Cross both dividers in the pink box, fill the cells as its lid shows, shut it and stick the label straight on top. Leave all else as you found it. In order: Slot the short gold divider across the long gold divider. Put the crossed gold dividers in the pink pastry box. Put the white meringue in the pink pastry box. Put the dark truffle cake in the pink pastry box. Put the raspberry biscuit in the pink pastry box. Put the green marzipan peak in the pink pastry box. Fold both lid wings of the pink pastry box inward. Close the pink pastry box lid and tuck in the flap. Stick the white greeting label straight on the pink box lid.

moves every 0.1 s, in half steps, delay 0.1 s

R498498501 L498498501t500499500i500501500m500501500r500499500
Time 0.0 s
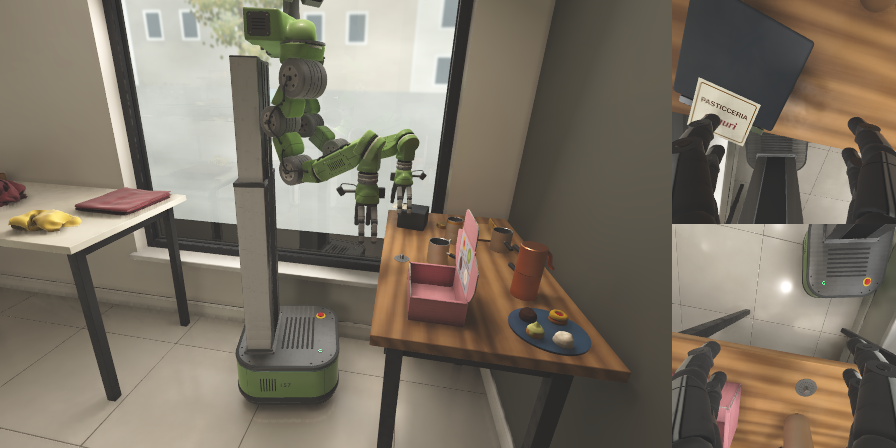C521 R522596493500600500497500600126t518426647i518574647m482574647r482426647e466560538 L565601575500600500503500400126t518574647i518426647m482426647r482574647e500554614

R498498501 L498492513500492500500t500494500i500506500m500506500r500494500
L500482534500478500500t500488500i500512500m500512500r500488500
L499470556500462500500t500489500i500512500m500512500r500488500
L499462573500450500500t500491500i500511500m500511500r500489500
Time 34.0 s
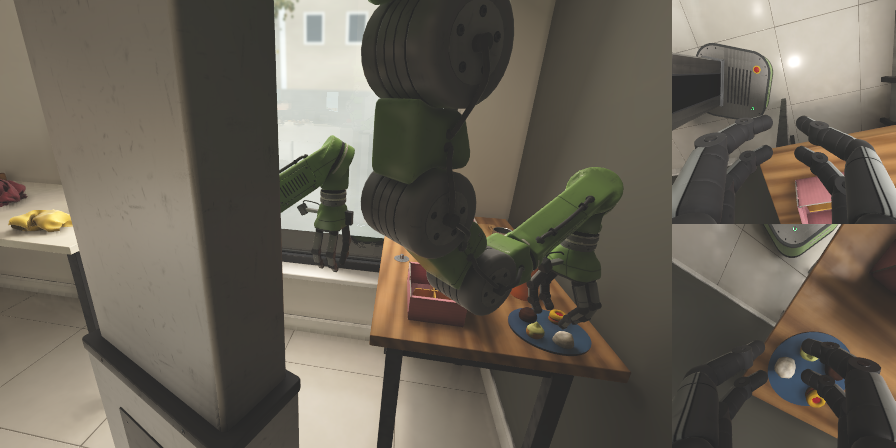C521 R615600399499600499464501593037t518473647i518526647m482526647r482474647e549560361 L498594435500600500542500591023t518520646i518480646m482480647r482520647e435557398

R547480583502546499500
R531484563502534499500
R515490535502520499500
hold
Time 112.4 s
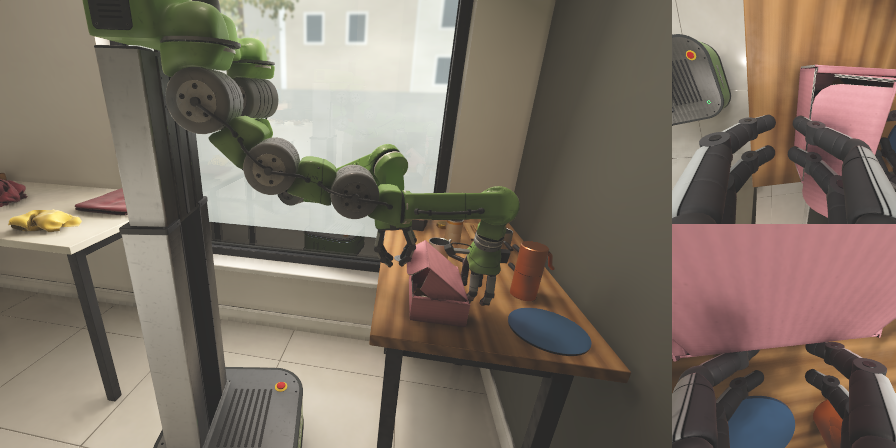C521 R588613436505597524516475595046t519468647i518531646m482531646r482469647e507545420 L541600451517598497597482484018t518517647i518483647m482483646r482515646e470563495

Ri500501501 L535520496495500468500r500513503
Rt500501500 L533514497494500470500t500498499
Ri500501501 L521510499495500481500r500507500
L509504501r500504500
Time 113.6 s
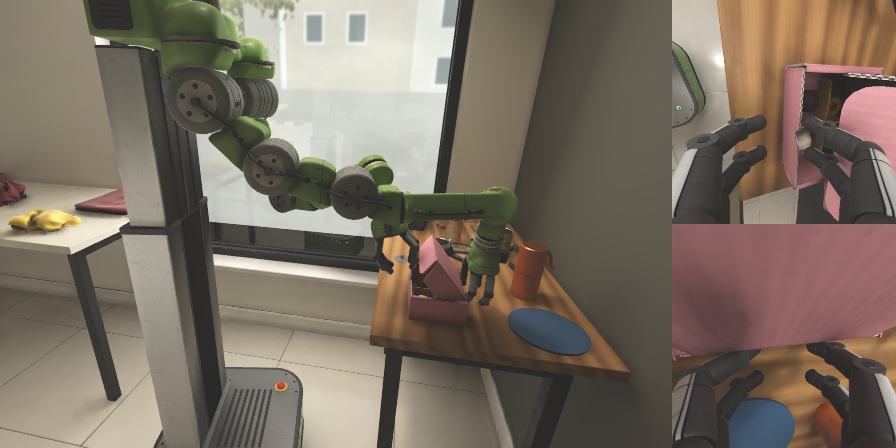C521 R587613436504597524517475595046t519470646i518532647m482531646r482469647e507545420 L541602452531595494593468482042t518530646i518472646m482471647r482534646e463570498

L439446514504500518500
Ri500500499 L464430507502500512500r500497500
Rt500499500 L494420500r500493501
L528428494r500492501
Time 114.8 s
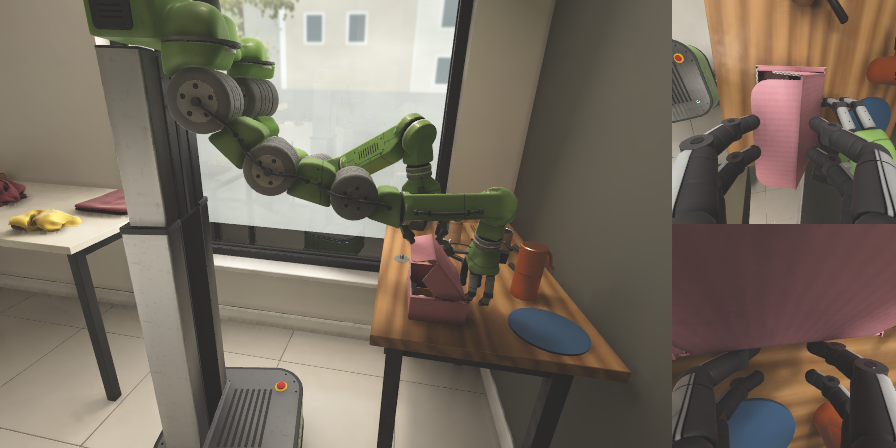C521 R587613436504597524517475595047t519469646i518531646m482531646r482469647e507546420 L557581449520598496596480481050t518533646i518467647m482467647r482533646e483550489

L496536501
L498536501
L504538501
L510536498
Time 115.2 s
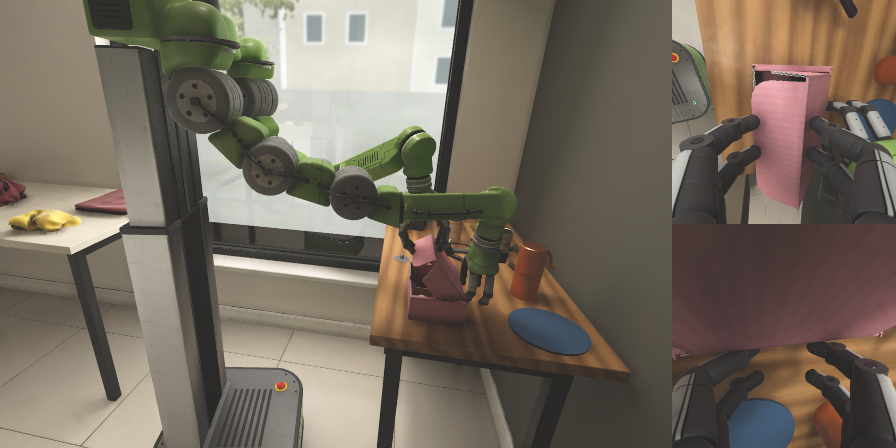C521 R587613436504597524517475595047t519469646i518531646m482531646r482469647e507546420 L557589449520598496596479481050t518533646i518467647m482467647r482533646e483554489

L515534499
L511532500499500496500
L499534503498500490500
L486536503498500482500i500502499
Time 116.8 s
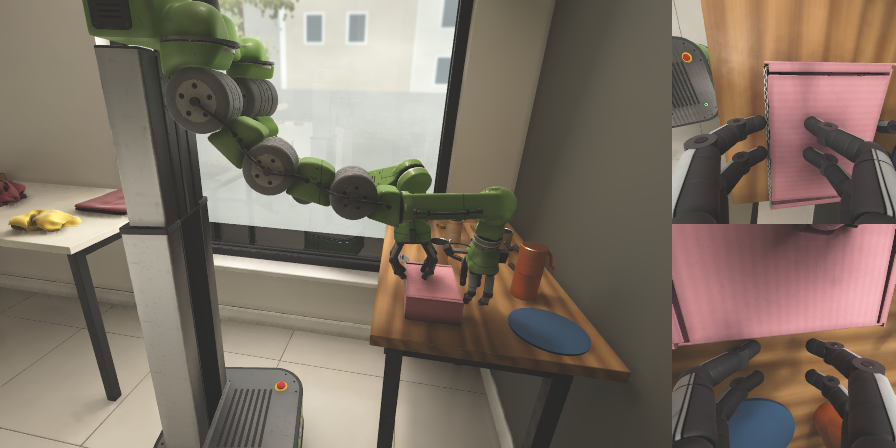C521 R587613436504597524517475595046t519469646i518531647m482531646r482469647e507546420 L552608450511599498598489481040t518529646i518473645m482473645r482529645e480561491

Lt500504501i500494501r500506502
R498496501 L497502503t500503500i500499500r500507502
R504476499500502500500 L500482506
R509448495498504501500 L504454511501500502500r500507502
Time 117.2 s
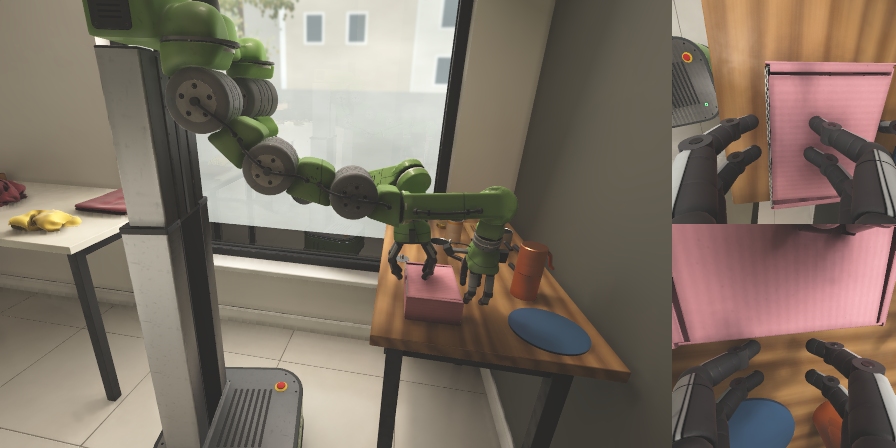C521 R587613436504597524517475595046t519469646i518531647m482531646r482469647e507545420 L551608450511599498598489481051t518533647i518466647m482467647r482531646e480561491

R500422483496498499500 L517428528500500506500r500502500
R481408471489488500500 L527418550502500510500t500499500r500498499
R460410455485478501500 L535416566502500510500
R449414442479472501500 L535422568502500510500
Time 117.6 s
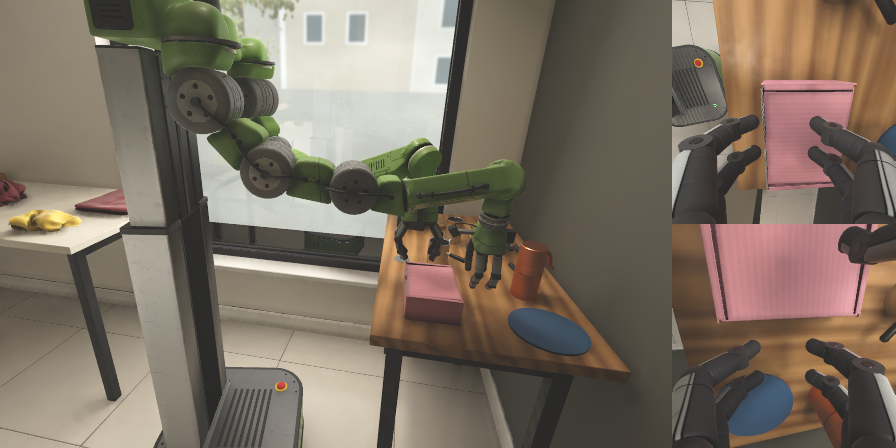C521 R586597431504598520513480597046t519469646i518531647m482531646r482469647e507542420 L556594457506600498598493481051t518533646i518466647m482467647r482535647e484554492

R444422435477470502500 L531436561503500509500
R444426435477470502500 L524450549503500508500r500499500
R452438445480472503500 L513470529
R461450457484478504500
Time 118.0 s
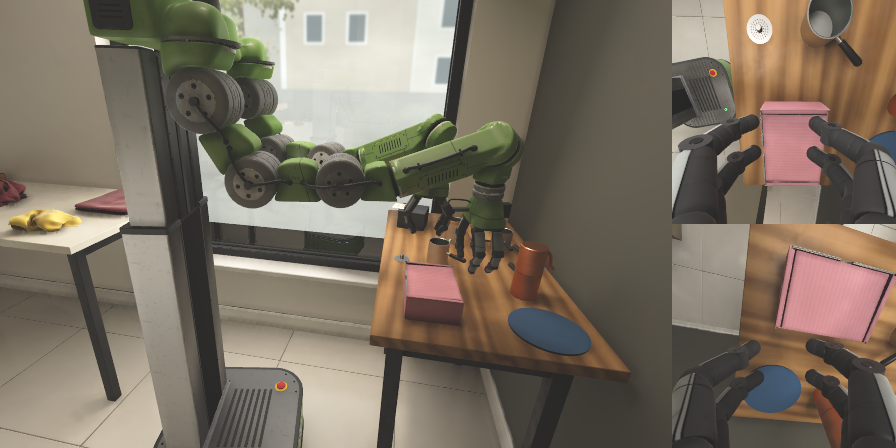C521 R576581418502600506492494600046t519469646i518531647m482531646r482469647e500539418 L562582468500600500598500481050t518533647i518466647m482467647r482534647e492543495

R475468473491486503500
hold
hold
hold
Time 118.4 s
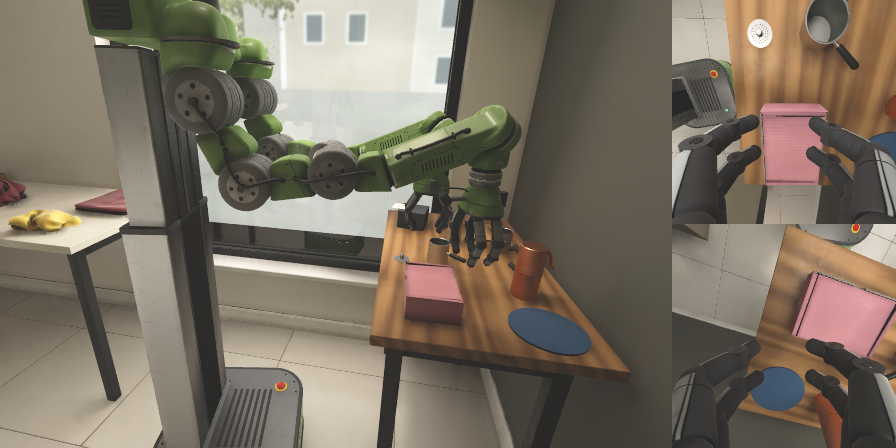C521 R572576413500600501484500599046t519469646i518531647m482531646r482469647e497534417 L562581469500600500598500481050t518533647i518466647m482467647r482533647e493541496

L499498503
R496496501
B500501502
R496498501 B500503508
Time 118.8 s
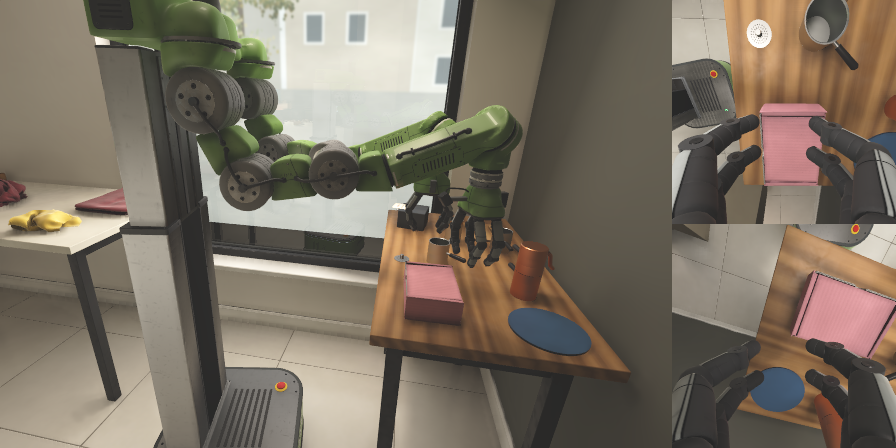C521 R572576413500600500484500599046t519469646i518531647m482531646r482469647e497534417 L562581469500600500598500481050t518533647i518466647m482467647r482533647e493541496

B499507519
B498511531
B497515542
B497519552
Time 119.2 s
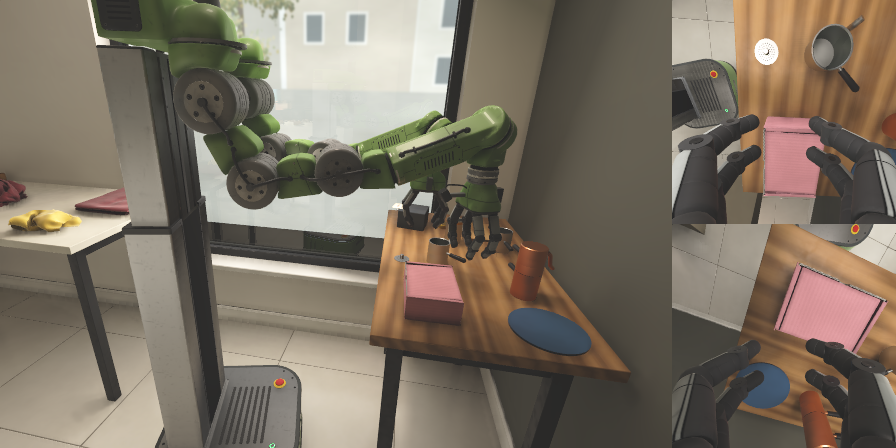C521 R575577426500600501478499598046t519469646i518531647m482531646r482469647e499534423 L562581481500600500599500487050t518533647i518466647m482467647r482533647e491541502

B496522561
B496525569
B495526575
B494528579
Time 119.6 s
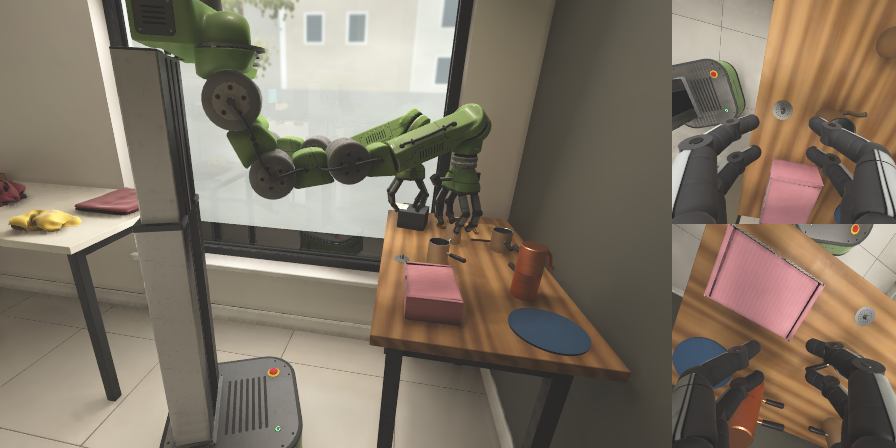C521 R578576465500600500461500592046t519469646i518531647m482531646r482469647e504534446 L555581517500600500600500505050t518533647i518466647m482467647r482533647e483541523

B494529582
B494530584
B494530583
B494529581
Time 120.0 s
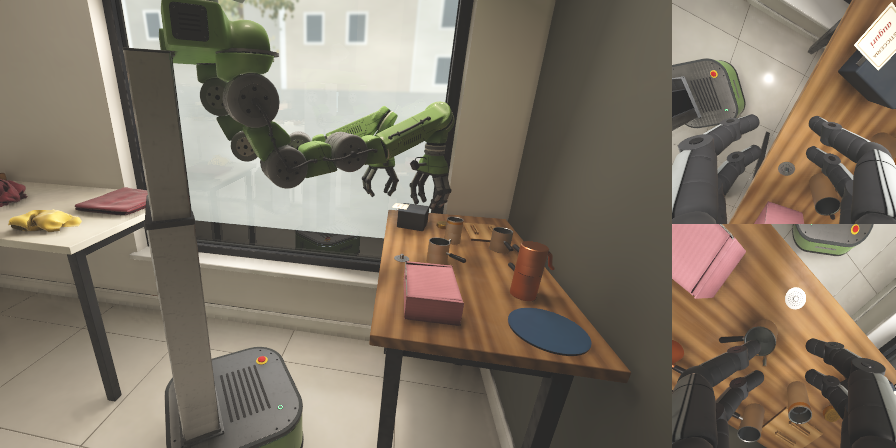C521 R573576508500600500443500582046t519469646i518531647m482531646r482469647e504534479 L540581554500600500597500525050t518533647i518466647m482467647r482533647e465541548

B495527577
B495525571
B495522563
B496520555
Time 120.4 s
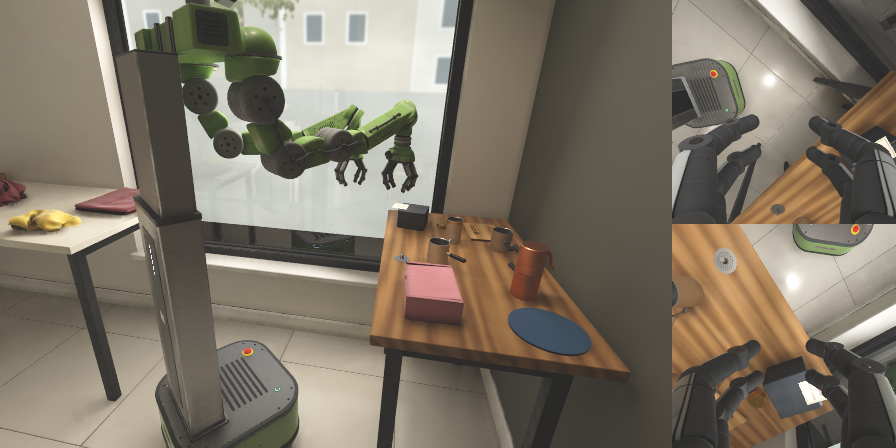C521 R555576558500600500425500566046t519469646i518531647m482531646r482469647e496534509 L512581595501600500588500548050t518533647i518466647m482467647r482533647e444541569

B497516546
B498513535
B499508523
B500504512
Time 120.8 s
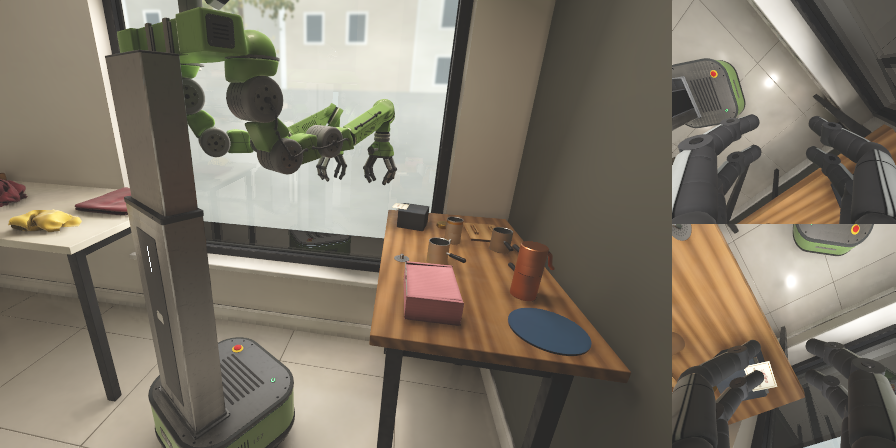C521 R541576581500600500417500556046t519469646i518531647m482531646r482469647e488534527 L494581612501600500581500559050t518533647i518466647m482467647r482533647e428541578

hold
hold
hold
hold
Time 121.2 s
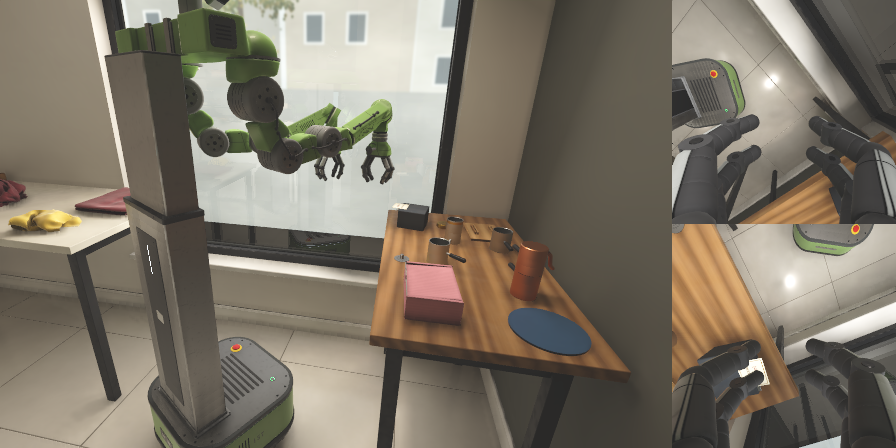C521 R541576582500600500416500555046t519469646i518531647m482531646r482469647e487534529 L493581613500600500580500560050t518533647i518466647m482467647r482533647e426541580

hold
R503508509495496487500t500501500i500498500m500499500r500501500 L467498508
R516522520489494474500t500505500i500494500m500495500r500505500 L439498514
R525534529481492460500 L414500521
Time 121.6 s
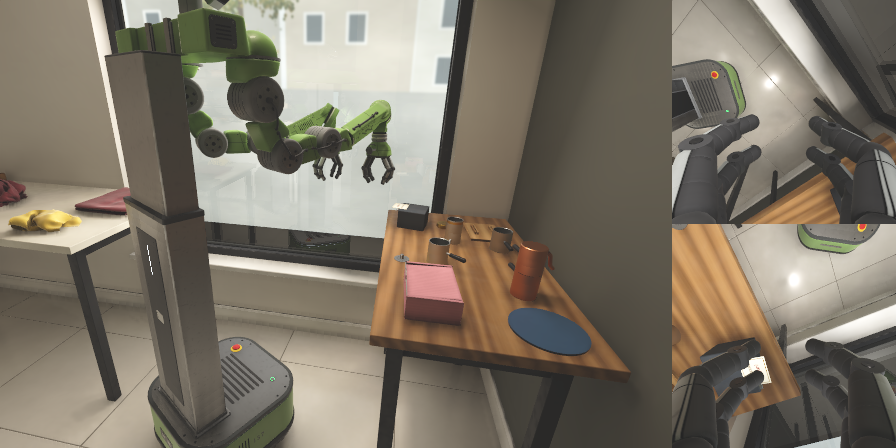C521 R542578583505600498416505553045t519469646i518530647m482531646r482470647e487535530 L489581614500600500580500560050t518533647i518466647m482467647r482533647e425542580

R530540536478488451500t500505500i500494500m500495500r500505500 L404498522
R533546539474486446500t500505500i500496500m500495500r500505500 L411498519
R536548540474486446500t500502500i500499499m500499500r500501500 L431498516
R536548540475488448500t500504499i500493498m500494499r500506499 L463500509
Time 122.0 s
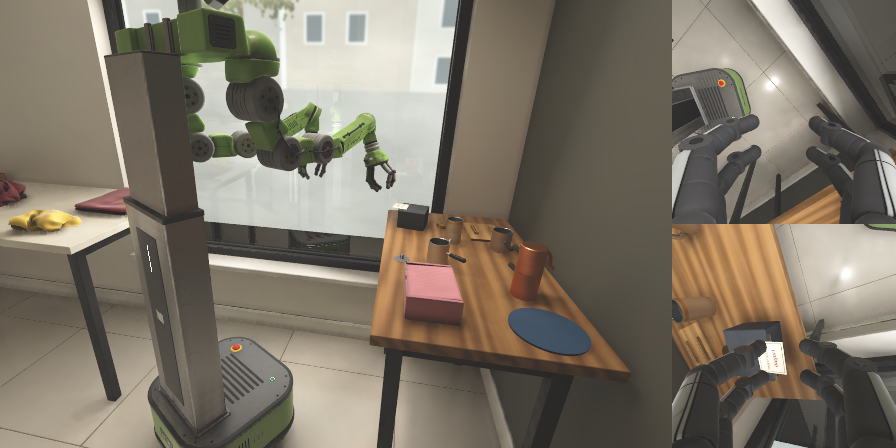C521 R550586590537591483419541543032t519476646i518523647m482524646r482476647e482541537 L472581618501600500580499560050t518533647i518466647m482467647r482533647e411545578

R535546536476490451500t500502500i500499500m500498500r500502500 L486500503
R529536528479490461500t500504499i500495499m500495499r500506499
R520526520485492469500t500508498i500489497m500489497r500512497e494504519 Le497466497
R510512509493496481500t500499501i500502501m500500501r500499501 L499498496
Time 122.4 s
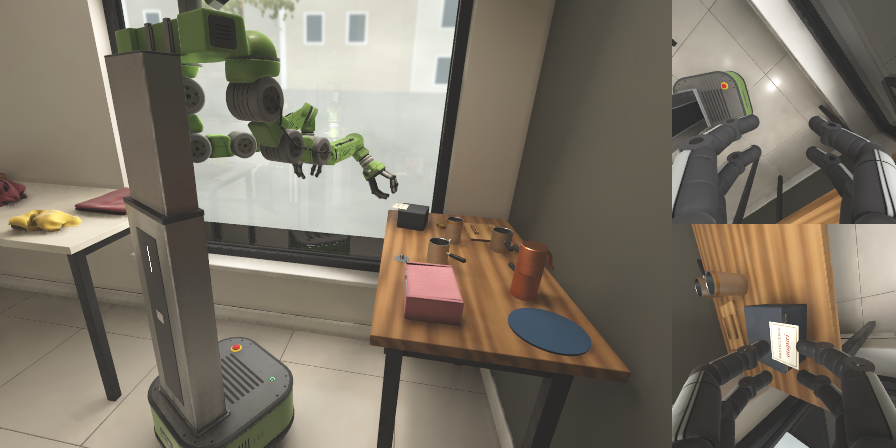C521 R557595597563572473433569528024t519479646i518519646m482521646r482480646e479544546 L469581619500600500580500560050t518533647i518466647m482467647r482533647e408545578

Rt500497501m500503501r500496501
Ri500507502m500506502
hold
Ri500501500
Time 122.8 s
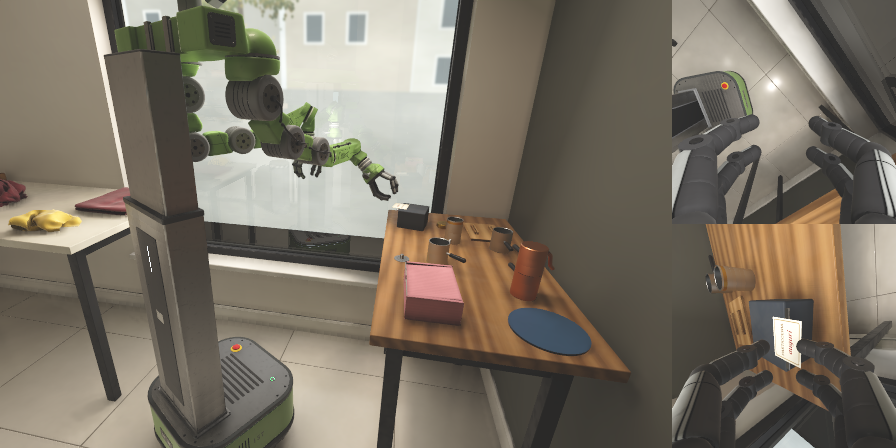C521 R558595598568568472437573526027t519478646i518521647m482521646r482479646e478544548 L469581619500600500580500560050t518533647i518466647m482467647r482533647e407541577

hold
R499498498
R499498498 L499498498
hold
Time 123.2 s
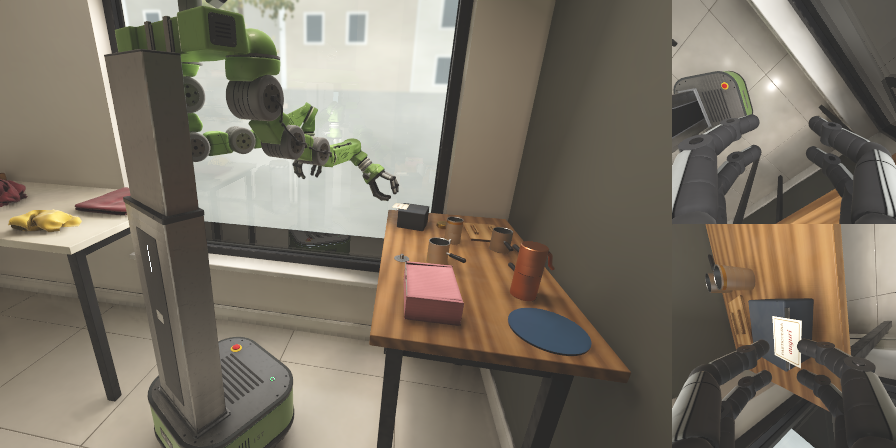C521 R558596598568568472437573526028t519478646i518522647m482522647r482478647e478545548 L469581619500600500580500560050t518533647i518466647m482467647r482533647e407541577

hold
hold
R504514494
R509530490
R513540489498498501500
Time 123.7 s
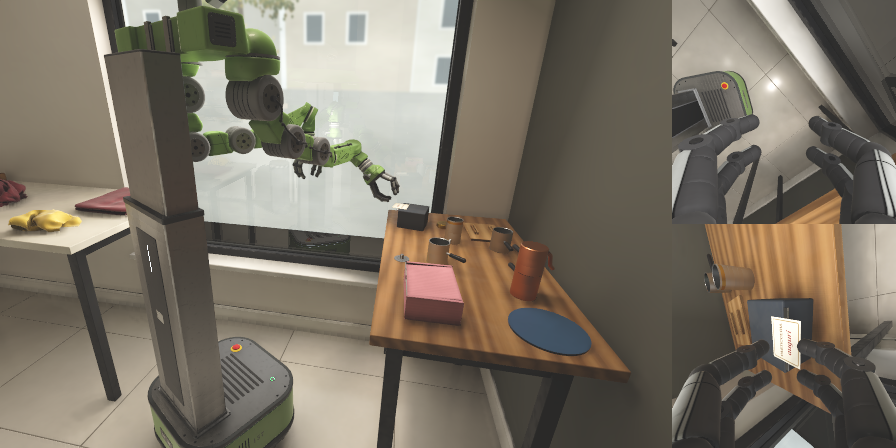C521 R559598597568568472437573526028t519478646i518522647m482522647r482478647e479544548 L469581619500600500580500560050t518533647i518466647m482467647r482533647e407541577

R514538491
R517530488
R521520486
R516506490 L499498498
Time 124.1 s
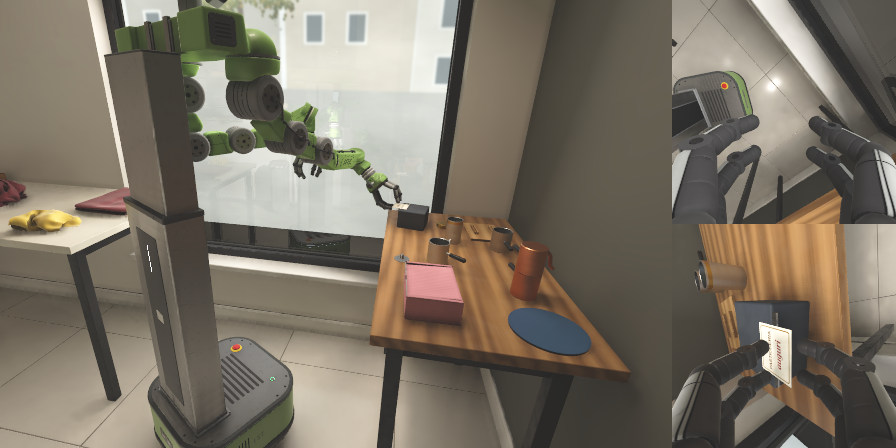C521 R563605596568568472437573525028t519478646i518522647m482522647r482478647e481544548 L469581619500600500580500560050t518533647i518466647m482467647r482533647e407541577

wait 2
R497498497
hold
Rt500502500i500497500m500497500r500503500
Rt500505500i500495500m500495500r500505500
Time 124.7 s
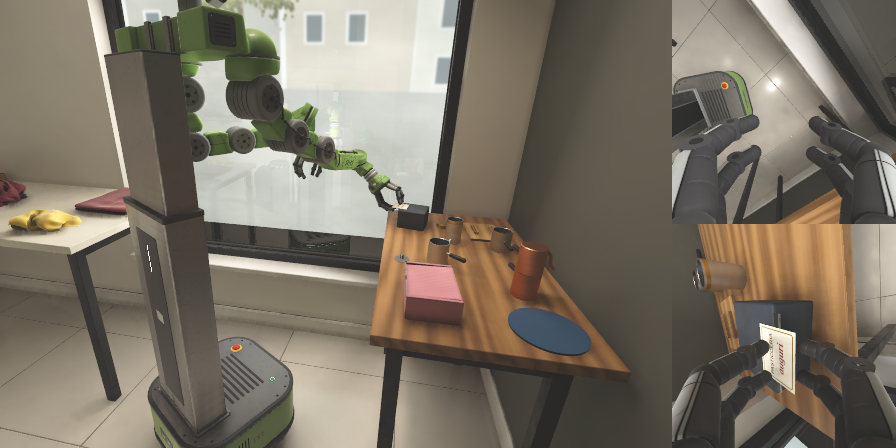C521 R564606595568568472437573525028t519478646i518522647m482522647r482478647e482543549 L469581619500600500580500560050t518533647i518466647m482467647r482533647e408541577

Ri500495500m500495500
Rt500504500i500495500m500495500r500505500
Rt500504500i500495500m500495500r500505500
Rt500504500i500495500m500495500r500505500
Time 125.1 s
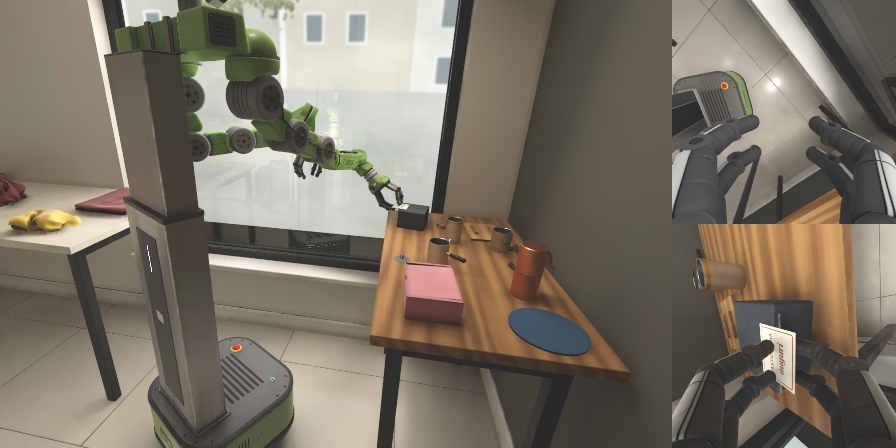C521 R564606595568568472437573525017t519483646i518516647m482516647r482484647e482543549 L469581619500600500580500560050t518533647i518466647m482467647r482533647e408541577

Rt500504500i500495500m500495500r500505500
Rt500504500i500494500m500495500r500505500
Rt500504500i500494500m500495500r500505500
Rt500504500i500494500m500495500r500505500
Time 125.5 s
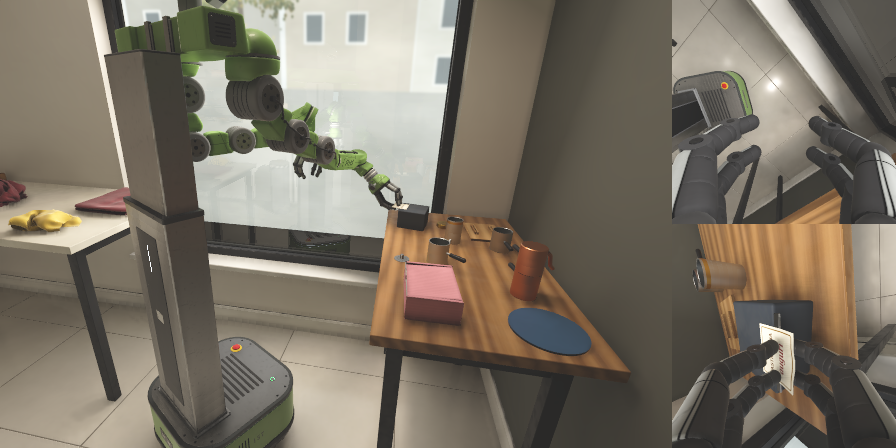C521 R564606595568568472437573525006t519488646i518510647m482510647r482489647e482543549 L469581619500600500580500560050t518533647i518466647m482467647r482533647e408541577

Rt500504500i500495500m500495500r500505500
Rt500504501m500496500r500501500
Rt500501500i500498499m500499499r500502499
Rt500505498i500491496m500492496r500509496
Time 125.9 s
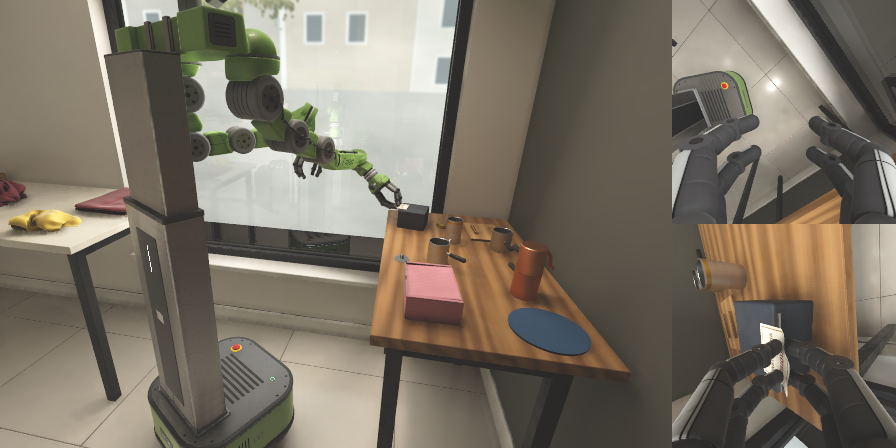C521 R564606595568568472437573525000t519492647i518506647m482507647r482492647e482543549 L469581619500600500580500560050t518533647i518466647m482467647r482533647e408541577

Rt500510494i500483491m500485492r500517491
Rt500513493i500479489m500481490r500522489
Ri500481489
Rm500484491
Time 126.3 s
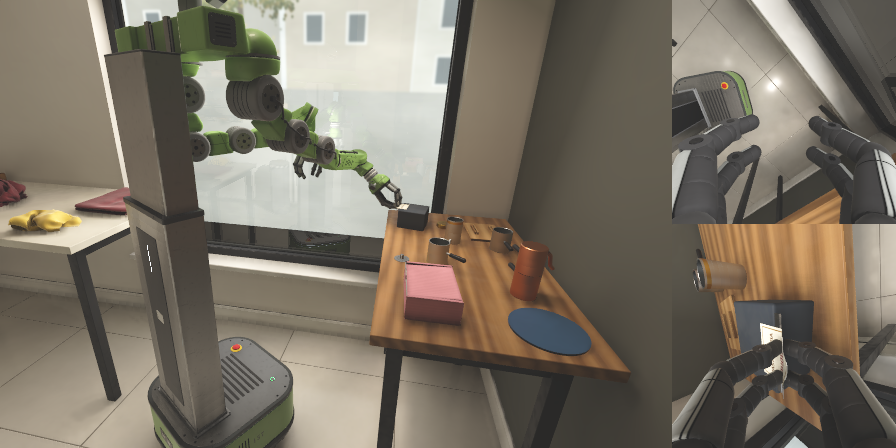C521 R565606595568568472437573525000t519493646i518504646m482504646r482493647e482543548 L470581619500600500580500560050t518533647i518466647m482467647r482533647e408541577

Rr500520490
R497498497502500499500
R497494497506500498500
R498488494511500496500
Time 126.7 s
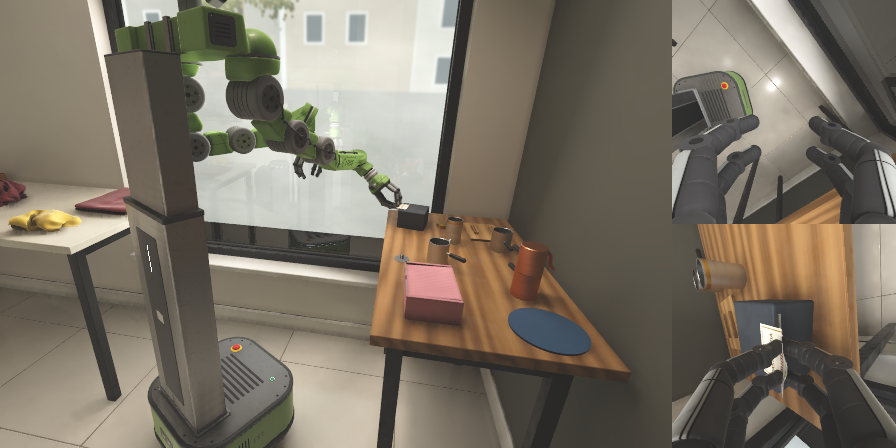C521 R565606595568568473437573526000t519493646i518504646m482504646r482493647e482544548 L469581619500600500580500560050t518533647i518466647m482467647r482533647e408541577

R500484494515500495500m500484492r500521489
R500480494517500494500
R502472495516500492500
R504464494516500492500i500481490m500481490r500518490
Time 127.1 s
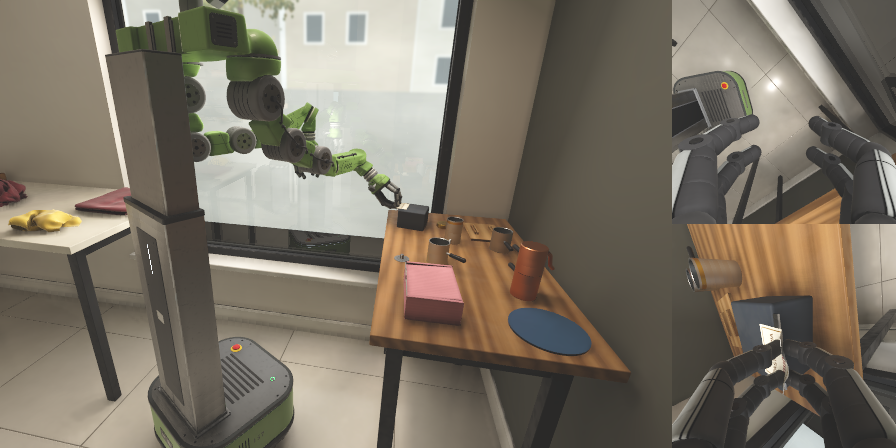C521 R565605595570569480439572533000t518494646i518505646m482506647r482495646e480551543 L470581619500600500580500560050t518533647i518466647m482467647r482533647e407541577

R505454496
R501450497499500498500m500479489r500516491
R494448502488500502500
R488440507482500504500
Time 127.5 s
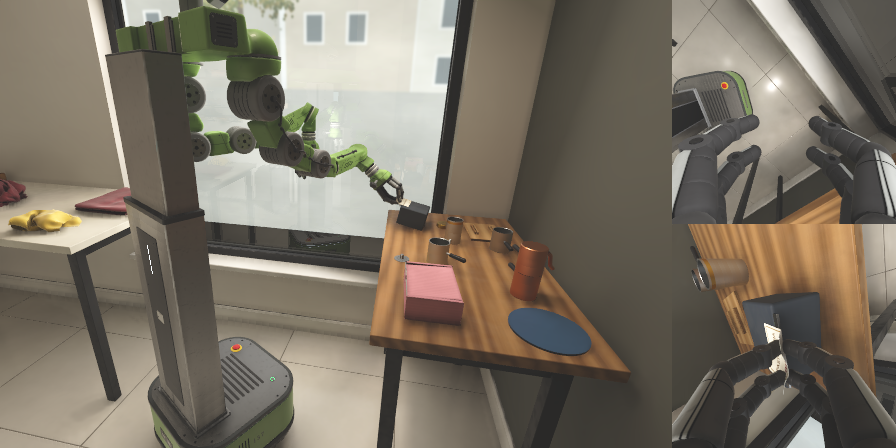C521 R566600594571568482440571536000t518493646i518505646m482507647r482495646e479553539 L470581619500600500580500560050t518533647i518466647m482467647r482533647e407541577

R484454508486500503500
R491490499
R499508498
R503506497
